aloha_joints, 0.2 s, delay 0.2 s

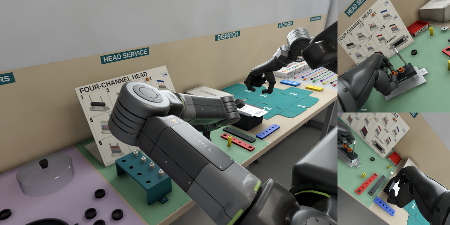R joints 115 75 -73 118 89 -86 34, 441 -318 1052, 0 0 -100, 98 17 0, 12, tips 17 28 107, 18 66 108, 6 43 74, -10 41 66, -22 39 59. L joints 122 12 -109 110 59 -73 109, 504 -47 928, 17 -9 -98, -99 0 -17, 3, tips 17 -34 106, 18 -58 108, 7 -45 62, -10 -43 56, -22 -42 51. Torso joints 198. Base. Camera -2 489 1390, 70 -57 -43, -65 -76 -4
[2.135, 0.213, -1.902, 1.917, 1.032, -1.274, 1.895, 0.03, 0.017, -0.034, 0.106, 0.018, -0.058, 0.108, 0.007, -0.045, 0.062, -0.010, -0.043, 0.056, -0.022, -0.042, 0.051, 2.003, 1.314, -1.272, 2.056, 1.550, -1.504, 0.585, 0.12, 0.017, 0.028, 0.107, 0.018, 0.066, 0.108, 0.006, 0.043, 0.074, -0.010, 0.041, 0.066, -0.022, 0.039, 0.059, 0.198, 0.000, 0.000, 0.000]

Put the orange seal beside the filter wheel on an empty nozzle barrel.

[2.128, 0.217, -1.879, 1.823, 1.207, -1.227, 1.755, 0.00, 0.017, -0.037, 0.104, 0.019, -0.052, 0.105, 0.007, -0.045, 0.062, -0.010, -0.044, 0.056, -0.021, -0.042, 0.050, 2.002, 1.314, -1.272, 2.057, 1.550, -1.503, 0.585, 0.12, 0.017, 0.028, 0.107, 0.017, 0.065, 0.108, 0.006, 0.043, 0.074, -0.010, 0.041, 0.065, -0.021, 0.039, 0.059, 0.198, 0.000, 0.000, 0.000]
